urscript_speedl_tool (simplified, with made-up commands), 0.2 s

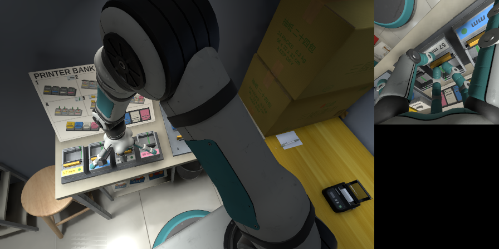R -176 729 335, 0 100 0, -29 0 96, 21, tips 0 -18 147, 112 -36 130, 11 15 147, -11 15 147, -113 -36 129. Base. Camera 815, 8 83 55, 100 -10 0

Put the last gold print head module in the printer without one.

speedl(in_tool([-0.014, 0.001, -0.027, 0.00, 0.00, 0.00]), a=5)
rq_move(221)
set_thumb([0.000, 0.000, 0.000])
set_index([0.000, 0.000, 0.000])
set_middle([0.000, 0.000, 0.000])
set_ring([0.000, 0.000, 0.000])
set_little([0.000, 0.000, 0.000])
set_base([0.000, 0.000, 0.00])
